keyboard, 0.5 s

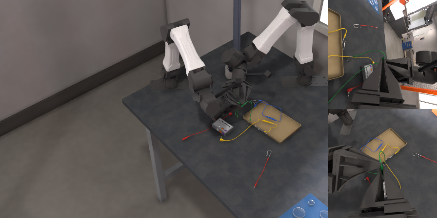R 189 1216 1208, 67 74 13, 22 -3 -98, 6. L 208 1208 1223, -22 37 -90, -63 -76 -16, 4. Camera 1343, -6 70 71, 100 9 0

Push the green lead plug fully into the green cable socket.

R> d1 f3 j1 x6 L> f3 q1 j1 x4
